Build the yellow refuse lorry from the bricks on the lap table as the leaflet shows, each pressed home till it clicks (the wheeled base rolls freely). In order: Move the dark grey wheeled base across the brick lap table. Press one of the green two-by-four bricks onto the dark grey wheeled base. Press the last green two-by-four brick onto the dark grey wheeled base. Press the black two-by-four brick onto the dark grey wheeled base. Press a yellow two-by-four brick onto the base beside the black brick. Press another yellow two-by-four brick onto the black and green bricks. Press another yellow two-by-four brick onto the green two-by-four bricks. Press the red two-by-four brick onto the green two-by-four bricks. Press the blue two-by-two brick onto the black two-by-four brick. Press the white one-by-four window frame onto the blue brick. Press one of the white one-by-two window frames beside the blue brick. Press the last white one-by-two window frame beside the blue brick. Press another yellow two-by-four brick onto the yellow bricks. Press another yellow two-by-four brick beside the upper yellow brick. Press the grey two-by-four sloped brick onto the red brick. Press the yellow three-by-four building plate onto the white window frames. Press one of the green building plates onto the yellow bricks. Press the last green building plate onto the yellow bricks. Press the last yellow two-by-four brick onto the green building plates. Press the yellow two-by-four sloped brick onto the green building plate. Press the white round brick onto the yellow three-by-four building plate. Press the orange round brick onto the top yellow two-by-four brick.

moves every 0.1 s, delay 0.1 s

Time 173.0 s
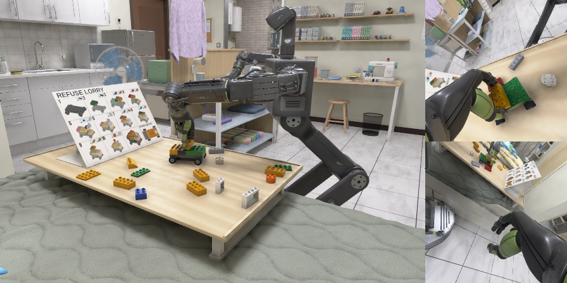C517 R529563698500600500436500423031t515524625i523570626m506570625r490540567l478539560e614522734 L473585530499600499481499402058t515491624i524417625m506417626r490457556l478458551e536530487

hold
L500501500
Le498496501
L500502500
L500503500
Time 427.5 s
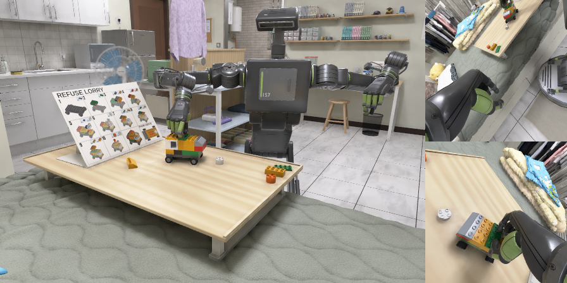C517 R470583530501600506480506402009t517530604i518565603m506543573r490541565l479539559e439536619 L654560550500600500584500554008t515469625i515437625m506456575r490460566l478461559e703544621

R500499501500500499500
R500496501
R500492500
R501482498500499500500
R504474498500497500500t499499500m500500501r500500501l500500501
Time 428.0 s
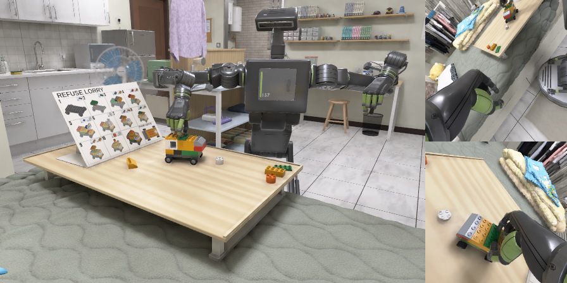C517 R470580531502600506480506402017t517524607i517570608m506543573r490541565l479539559e439535619 L654560551500600500584500554008t515469625i515437625m506456575r490460566l478461559e703544622

R517474495500492500500
R530479492500485500500t499495500i499506500
R536490490500482501500t499487507i498516511e503509472
R537499490500482500500t498487510i498514511
R538503490499482500500
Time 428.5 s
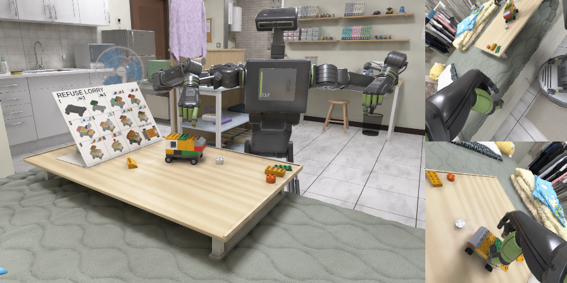C517 R483570527500600505503505400032t516515611i515582615m506543574r490541566l478539560e439538610 L654560550500600500584499554008t515469625i515437625m506456575r490460566l478461559e703544622

R537504490499481500500
R537504490499481499500t500498501
R537505490499482499500t501498501
R537505491499482500500
R537505491500482500500t500499501
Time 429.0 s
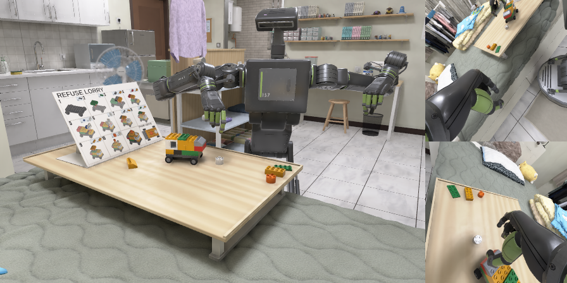C517 R504572521498600503537504407041t515508617i515586619m506543574r490541566l478539560e443545595 L654560550500600500584499554008t515469625i515437625m506456575r490460566l478461559e703544622

R537505490500481499500
R537506490499481499500
R536506491499482499500
R536505491499482499500
R536505491499482499500
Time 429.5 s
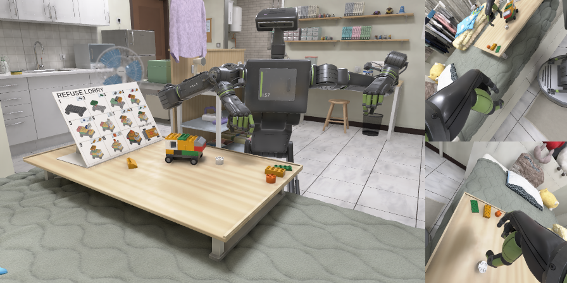C517 R525575516498600502568503426042t515508618i515586619m506543574r490541566l478539560e452551578 L654560550500600500584499554008t515469625i515437625m506456575r490460566l478461559e703544622

R536505491500482499500
R537505491500481499500
R537505491499481499500
R536505491499482499500
R536507491499482499500
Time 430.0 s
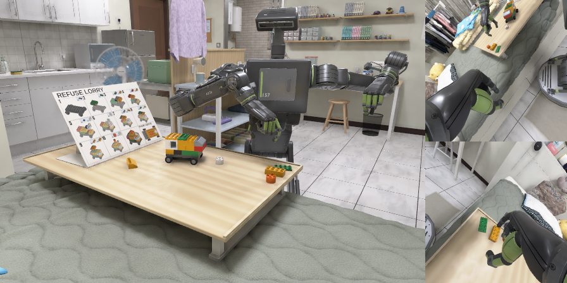C517 R545578511499600501589501455042t515508618i515586619m506543574r490541566l478539560e466555563 L654560550500600500584499554008t515469625i515437625m506456575r490460566l478461559e703544622

R534511492500482499500
R531515493500484499500
R522517495499489499500
R512517497499494499500
R504510499
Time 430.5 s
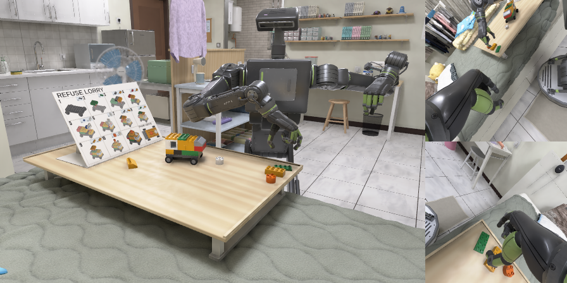C517 R562586506500600500598500481042t515508618i515586619m506543574r490541566l478539560e481559553 L654561550500600500584499554008t515469625i515437625m506456575r490460566l478461559e703544622

R500503500500499500500
hold
hold
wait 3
R498499501
hold
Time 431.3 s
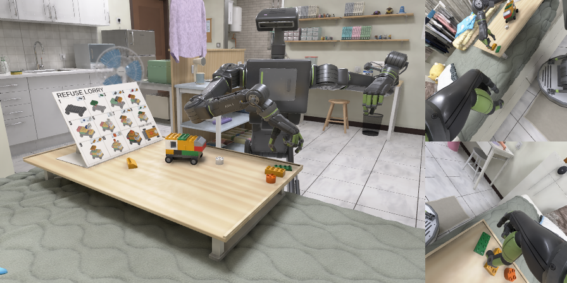C517 R562588506500600500598500483042t515508618i515586619m506543574r490541566l478539560e483560553 L654560550500600500584500554008t515469625i515437625m506456575r490460566l478461559e703544622

R499499501
hold
hold
R498510501500501500500
R497521501e496508506
R496529500e497511507
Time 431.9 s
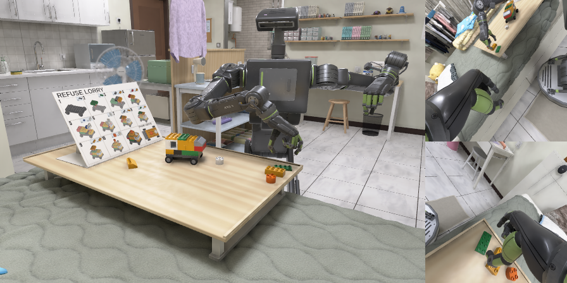C517 R562591507500600500598500482042t515508618i515586619m506543574r490541566l478539560e482561554 L654561550500600500584500554008t515469625i515437625m506456575r490460566l478461559e703544622

R497530500e499513507
R499526501
R500517500499500500500
R500508500
R499504501
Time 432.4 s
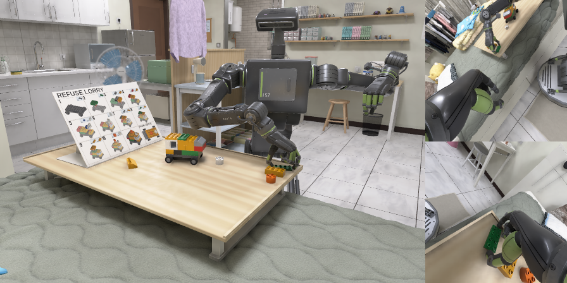C517 R561603506500600500598500482042t516507618i515586619m506543574r490541566l478539560e482567557 L654560550500600500584500554008t515469625i515437625m506456575r490460566l478461559e703544622

hold
Rt500501500
R499504500
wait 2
R499502500t499501500
R499501500t499503497i500495493
Rt500505493
Rt500505493i500495493
Rt501504502i501496503m500500499r500500499l501500499
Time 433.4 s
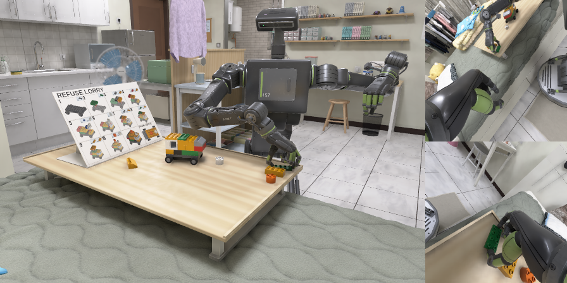C517 R561604506500600500598500482037t515510614i515582613m506543574r490541566l478539560e482567557 L654561550500600500584500554008t515469625i515437625m506456575r490460566l478461559e703544622

Rm500500498r500500498l501500498
Rt500506499i501493498m500500497r500500497l500500497
R499501501t500507496i501493495m500500497r500500497
Rt500506496i500494495l500501498
Rt500504499i500498499
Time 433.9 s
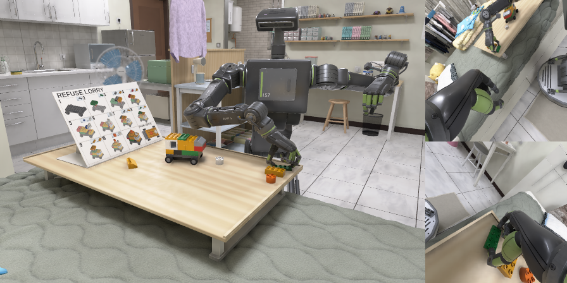C517 R561603507500600500598500482031t515514613i516578612m506543571r490540563l479539557e482567557 L654560550500600500584500554008t515469625i515437625m506456575r490460566l478461559e703544622

Ri500497499m500500499
Rt501505499i501496499r500501499
R499498500t501506499i501495499m500501499
R499497500t501507498i501494498m500501499l500500499
R500496500t501508498i501493498m500500499r500500499
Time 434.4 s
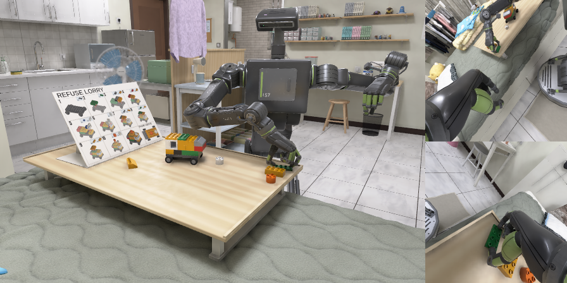C517 R561603506500600500598500482032t515514612i516578611m506544569r490541561l479540556e482567557 L654560550500600500584500554008t515469625i515437625m506456575r490460566l478461559e703544622

R500496501i501492498m500500499
R499495501t501509498m500500499r500500499
R499494500t500510498i501490497m500500498l500500499
R498492500500501500500
R494484502500503500500t501512498i502489497r499501498
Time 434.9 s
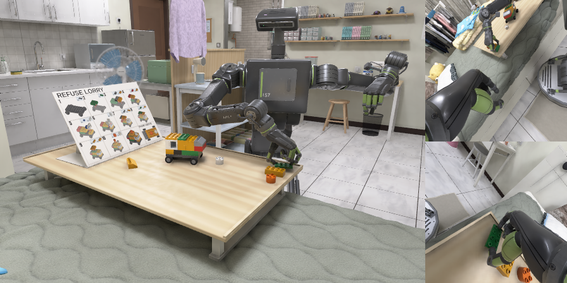C517 R561601506500600500598500482032t515514611i515578611m506544567r490541560l478540554e481566557 L654560550500600500584500554008t515469625i515437625m506456575r490460566l478461559e703544622

R488477504500507500500
R478476506500512500500t502513497i502488496m500501499l501501499
R470477507500516500500
R467481508500517500500t501515497i501486496m500500498r500500499l500501499
R468485509500518500500
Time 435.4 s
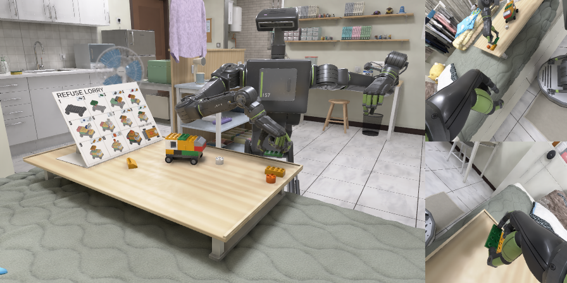C517 R551590509500600499592500462033t515514611i516578611m506545566r490542558l479541553e473562560 L654560550500600500584500554008t515469625i515437625m506456575r490460566l478461559e703544622

R468487509501518500500t502517496i502485495m500500499r500501499l500500499
R467487508501518500500
R467488508500518500500t503518496i503484495m500501499r500501499l500500499
R467488508500517500500
R467488508501517500500e479487522
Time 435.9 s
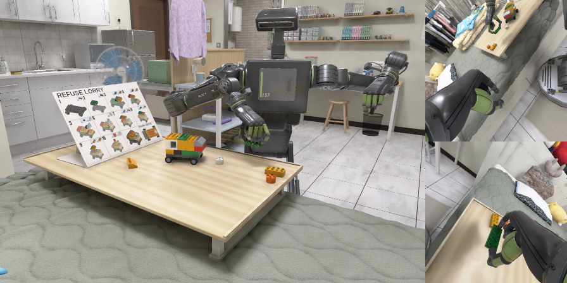C517 R533583514500600500574500433033t515514611i516578611m506545564r490543557l478541552e459558572 L654560550500600500584500554008t515469625i515437625m506456575r490460566l478461559e703544622

R467488508501518500500
R467488508500518501500
R467488509500518501500
R467487509501518500500
R468487508501518500500
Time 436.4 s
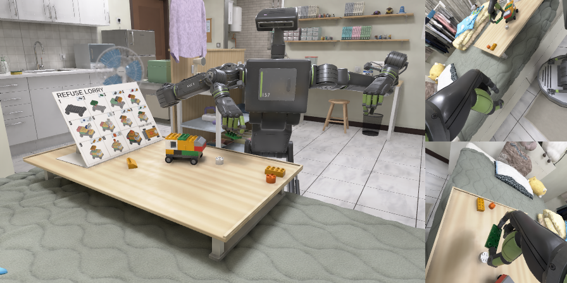C517 R515576519499600500547501412033t515514611i516578611m506545563r490543557l478541552e449551585 L654560550500600500584500554008t515469625i515437625m506456575r490460566l478461559e703544622

R468487508500517500500
R467488508500517500500
R467491508501518500500
R467493508501518500500
R468495507500518500500
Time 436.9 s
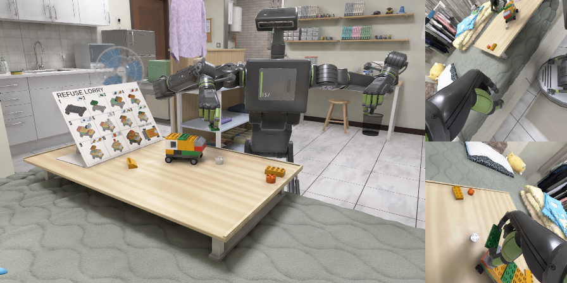C517 R497570524500600501514501401033t515514611i516578611m506545563r490543557l478541552e442545598 L654560550500600500584500554008t515469625i515437625m506456575r490460566l478461559e703544622

R468497507500518501500
R469503508501517501500
R472510507501515500500
R481514504500510500500
R489515502500506500500
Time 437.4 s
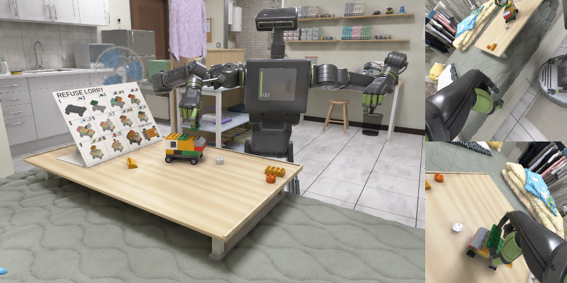C517 R481572528500600502483502401033t515514612i516578611m506545563r490543557l478541552e439539610 L654560550500600500584500554008t515469625i515437625m506456575r490460566l478461559e703544622

R495510500
hold
R500500500
hold
hold
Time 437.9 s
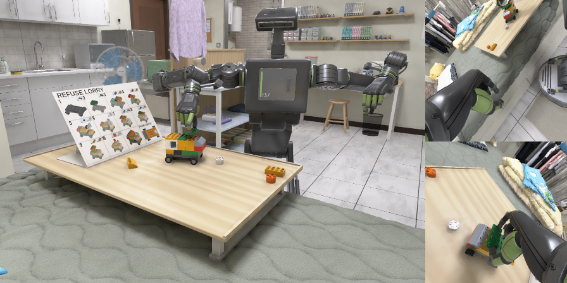C517 R479575528501600502480502402033t515514612i516578611m506545563r490543557l478541552e439539613 L654560550500600500584500554008t515469625i515437625m506456575r490460566l478461559e703544622

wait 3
R500500499
R501500498
hold
R500500499
hold
Rt504518496m500500499r500500499l501500499
hold
R500504500499500502500
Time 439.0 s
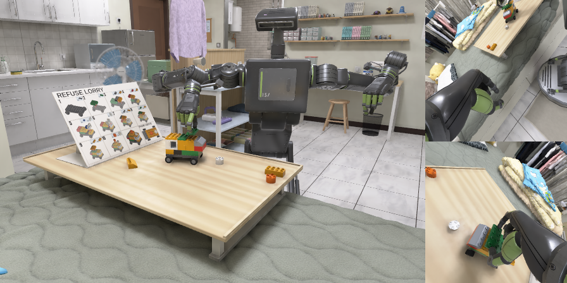C517 R479576528501600502480502402033t515514612i516578611m506545563r490543557l478541551e439539612 L654560550500600500584500554008t515469625i515437625m506456575r490460566l478461559e703544622

R500509501499501503500
R499510501
R499507500500500501500
R499503499
R500501499
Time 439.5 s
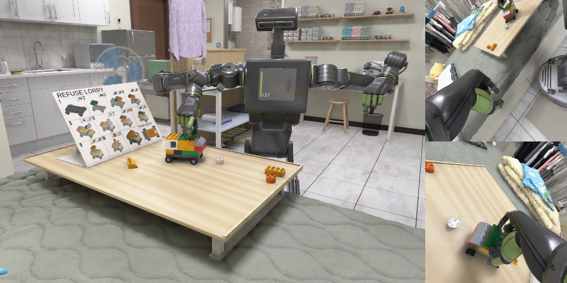C517 R479579528497600501479500402033t516514612i516578611m506545563r490543556l478541551e439540613 L654560550500600500584500554008t515469625i515437625m506456575r490460566l478461559e703544622

hold
R500500500
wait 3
R500500500500499500500
R499501500500498499500
hold
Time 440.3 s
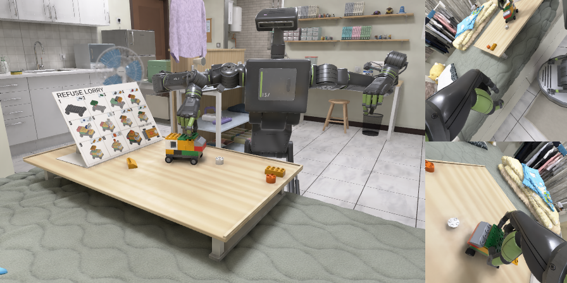C517 R479580529497600501480500402033t516514612i516578611m506545563r490543556l478541551e439540613 L654560550500600500584500554008t515469625i515437625m506456575r490460566l478461559e703544622

hold
R499500500
hold
R499500499
R499500499
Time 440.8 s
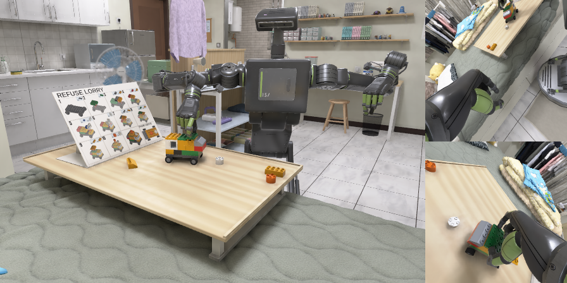C517 R479580529498600501481500402033t516514612i516578611m506545563r490543556l478541551e439539614 L654560550500600500584500554008t515469625i515437625m506456575r490460566l478461559e703544622

R500501499
R500502500
R500503500
R500504500
R500507501
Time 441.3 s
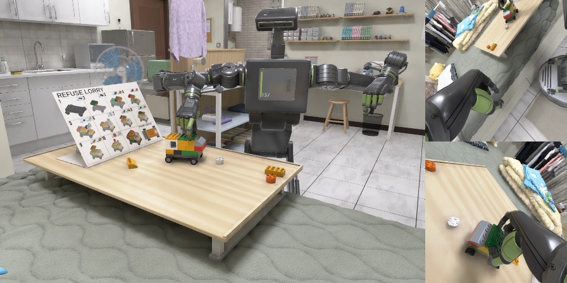C517 R479581529498600500481500402033t516514612i516578611m506545563r490543556l478541551e439539615 L654560550500600500584500554008t515469625i515437625m506456575r490460566l478461559e703544622

R500508501
R500508501501500500500t501518496
hold
hold
hold
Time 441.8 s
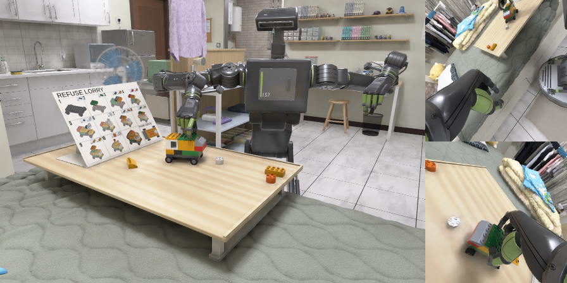C517 R479581529498600499481499402033t516514611i516579610m506545563r490543556l478541551e439539615 L654560551500600500584500554008t515469625i515437625m506456575r490460566l478461559e703544622

hold
R499503500501500500500t501516499i501484498m500500501l500500501
R499499500500500500500t501508507i500493507m500499505r500498504l501499503
Rt498496512i499502512m500498510r500496506l501498507
Rt500490510i500511511m500500508r500499505l500499504
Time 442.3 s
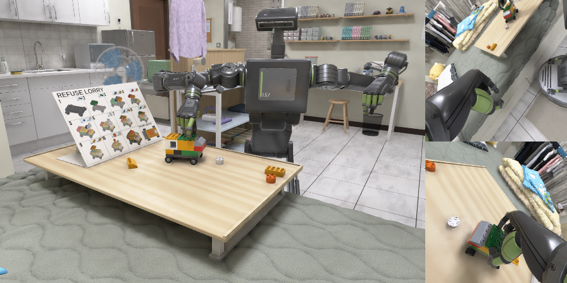C517 R479580529497600499481498402032t515515614i515578613m506545564r490542557l478541552e439539615 L654560550500600500584500554008t515469625i515437625m506456575r490460566l478461559e703544622

R499505501501500500500t498486506i500513508m500500506r500500503l500499502
Rt501491501i500515504r500500502l500500502
Rt501497500i501513501r500499503
R499503498t501500500r500500502
R500495500i500498500r500500502l500500502
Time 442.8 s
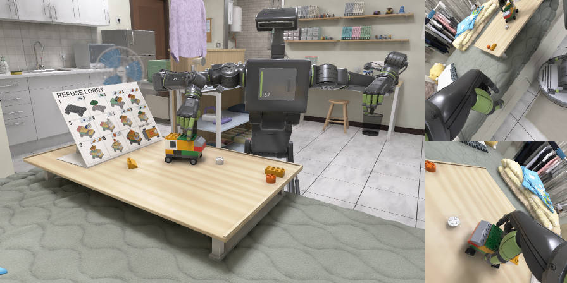C517 R479580529497600499481498402051t515503624i515593625m506544574r490540564l478539558e439538615 L654560550500600500584499554008t515469625i515437625m506456575r490460566l478461559e703544622

R500490500t500502498i499494498
R500490499t500504496i499493497r500500501
R499493498501500499500t501504499i500496500l501500500
R499496497502501499500t501511500i501490502m500500498r500500499l501500498
R499499497502501499500t500501497i500496493m500500501r500500501l501500500
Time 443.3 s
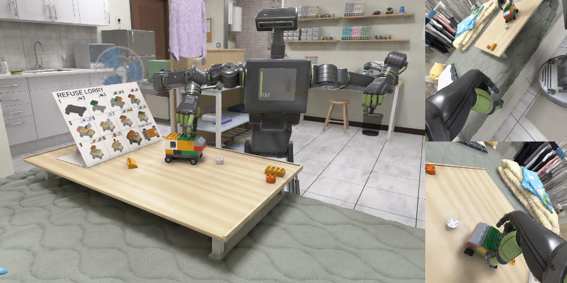C517 R478577529498600499481499402044t515507621i515588623m506544574r490540566l478539560e439538615 L654560551500600500584500554008t515469625i515437625m506456575r490460566l478461559e703544622

Rt500500494i500499492m500500501
Rt500498495i500503495r500500501
Rt500507498i501494499m500500498r500501498l500500499
Rt500500497i500498495m499500500r500500499l500499500
Rt500502498i500499500m499500500
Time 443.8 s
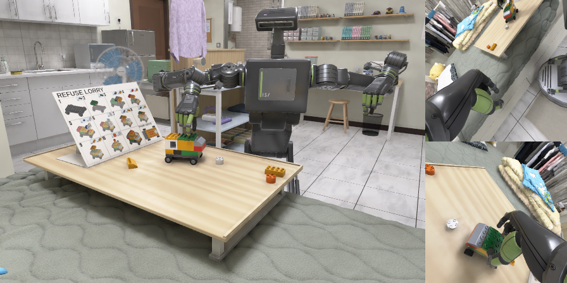C517 R478577528499600501480501402036t516512617i516582618m506544574r490540566l479539559e439539613 L654560550500600500584500554008t515469625i515437625m506456575r490460566l478461559e703544622

Rt500508497i500493499m500500498r500500498l500500499
Rt500501498i500500499m501500500r500500501l500501500
Rt500506500i501494497m501500499r500500499l500501499
Rt501511498i502489495m500500497r500500497l500500497
Rt499496500i499504500m500500501r500500501l500500501
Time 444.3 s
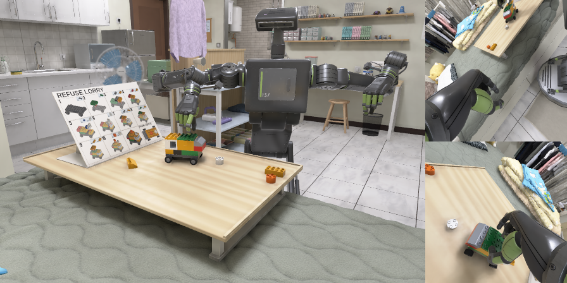C517 R478577528499600501480501402028t516517614i516577614m506544573r490540565l479540559e439539613 L654560550500600500584500554008t515469625i515437625m506456575r490460566l478461559e703544622

Rt500499498i499503500m500499500r500501500l501500500
Rt500493494i499508495m500500503r500500502l500500502
Rr500500501
hold
Rt500501498i500498499
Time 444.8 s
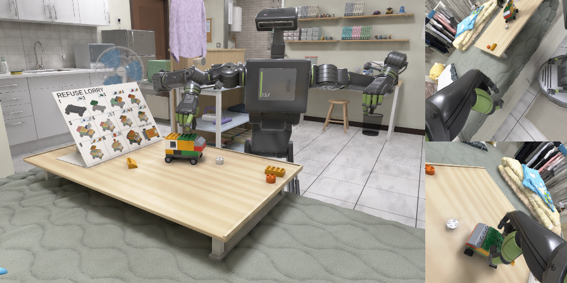C517 R478577528499600501480501402029t516517608i516577608m506543574r490540565l479539559e439539613 L654560550500600500584499554008t515469625i515437625m506456575r490460566l478461559e703544622

Rt500504499i500496499m500500499
Rt500502499i500498500m500500501
Rt501505499i501495499m500500499r500500499l501500499
Rt501502500i500500501m500500501r500500501l501500500
R500503500t500503500i500497500m500500499r499500500
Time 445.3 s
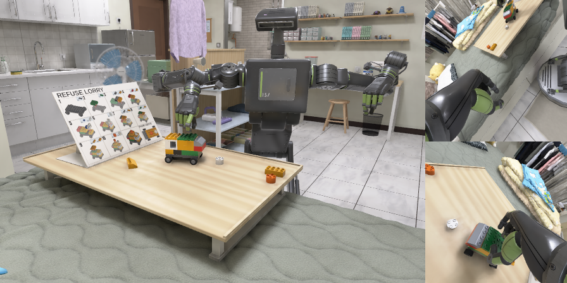C517 R478577528499600501480501402026t516519606i516575607m506544574r490540566l478539559e439539613 L654560550500600500584500554008t515469625i515437625m506456575r490460566l478461559e703544622

R500507500t500502501i500497501m500500501r500500501
R500508499t500501500i501497499m500500499
R499507499t501507498i501492497m500500497r500501498l500500498
R499506500t500501499i500498499m499500500r500500499l500499500
R500506500t501505499i501495499m500500499r500500498l500500499
